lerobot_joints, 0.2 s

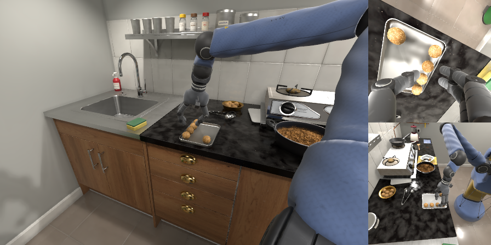R joints -3 123 7 118 -64 19 86, 623 -583 78, 26 -4 -96, 70 69 16, 44, tips 0 -34 177, 15 33 178, -15 33 179. Torso joints 414. Base. Head -43 26. Camera 120 -70 421, 66 -61 -44, -68 -73 0
{"j1.pos": -2.6, "j2.pos": 123.1, "j3.pos": 6.6, "j4.pos": 118.0, "j5.pos": -64.2, "j6.pos": 18.8, "j7.pos": 86.0, "grip.pos": 29, "thumb_x.pos": 0.0, "thumb_y.pos": -34.2, "thumb_z.pos": 176.6, "index_x.pos": 15.2, "index_y.pos": 32.7, "index_z.pos": 177.9, "middle_x.pos": -15.2, "middle_y.pos": 32.8, "middle_z.pos": 178.5, "t1.pos": 413.7, "forward.pos": 0.0, "left.pos": 0.0, "turn_left.pos": 0.0, "pan.pos": -43.0, "tilt.pos": 25.7}

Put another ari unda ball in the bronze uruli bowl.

{"j1.pos": -2.7, "j2.pos": 123.0, "j3.pos": 6.6, "j4.pos": 118.0, "j5.pos": -64.1, "j6.pos": 18.8, "j7.pos": 86.1, "grip.pos": 29, "thumb_x.pos": 0.0, "thumb_y.pos": -34.4, "thumb_z.pos": 176.6, "index_x.pos": 15.2, "index_y.pos": 32.8, "index_z.pos": 177.8, "middle_x.pos": -15.2, "middle_y.pos": 33.3, "middle_z.pos": 178.4, "t1.pos": 413.7, "forward.pos": 0.1, "left.pos": 0.0, "turn_left.pos": 0.0, "pan.pos": -42.9, "tilt.pos": 25.9}
